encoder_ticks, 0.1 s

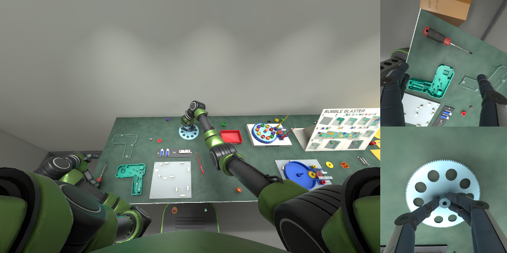R joints -17 36 55 37 -87 95, 642 12 772, 2 -5 -100, 19 -98 6, 13, tips 0 -16 145, 12 13 146, -12 15 146. L joints 58 -6 138 24 -98 153, 298 481 913, 1 0 -100, 94 34 1, 126, tips 0 75 145, 12 -74 147, -12 -74 147. Torso joints 569. Base. Head 0 54. Camera 106 1 1565, 58 0 -81, 0 -100 0
1854,2462,2670,2464,1061,3133,13,0,-16,145,12,13,146,-12,15,146,2708,1980,3621,2321,937,3784,126,0,75,145,12,-74,147,-12,-74,147,569,0,0,2048,2048,2667

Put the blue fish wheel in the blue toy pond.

1855,2451,2734,2462,1024,3173,0,0,-10,143,12,9,145,-12,10,144,2709,1980,3621,2322,937,3784,126,0,75,145,12,-74,147,-12,-74,147,569,0,0,2048,2048,2667
